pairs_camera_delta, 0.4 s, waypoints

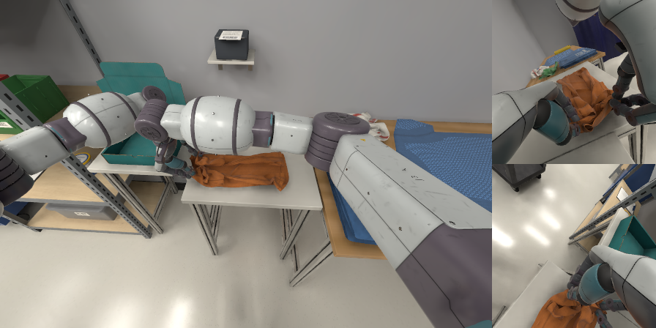R -214 33 677, 53 43 73, -85 28 45, 0, tips 21 47 154, 30 65 156, 5 60 155. L -203 -49 768, 12 78 61, -99 6 12, 1, tips 22 -49 152, 30 -69 153, 6 -70 153. Base. Head 0 48. Camera 584, 0 -67 -74

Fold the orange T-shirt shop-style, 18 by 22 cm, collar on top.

R: position x=+7 y=-3 z=-3 rotation rx=+0.0 ry=-2.6 rz=+1.6 thumb thumb_x=+3 thumb_y=+33 thumb_z=-14 index index_x=-2 index_y=-23 index_z=-9 middle middle_x=+1 middle_y=-8 middle_z=-5 | L: position x=+4 y=-3 z=-3 rotation rx=+0.0 ry=-1.1 rz=+1.0 grip=-1 thumb thumb_x=+0 thumb_y=-7 thumb_z=-2 index index_x=+0 index_y=+5 index_z=-2 middle middle_x=+0 middle_y=+2 middle_z=-1 | base forward=+0 left=+0 turn_left=+0.0
